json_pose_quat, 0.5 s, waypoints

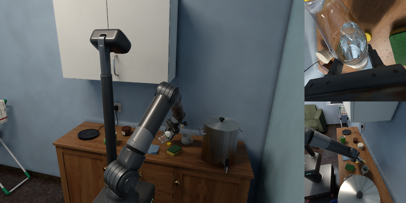R 103 657 79, -37 28 -88, 65 -59 -47, 58. Camera 383 -641 765, -28 91 -31, 96 29 0
{"arm": {"position": [0.103, 0.657, 0.079], "rotation": [0.212, -0.885, -0.397, 0.114], "gripper": 0.058}}

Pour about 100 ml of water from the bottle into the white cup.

{"arm": {"position": [0.108, 0.645, 0.075], "rotation": [0.189, -0.891, -0.370, 0.183], "gripper": 0.057}}
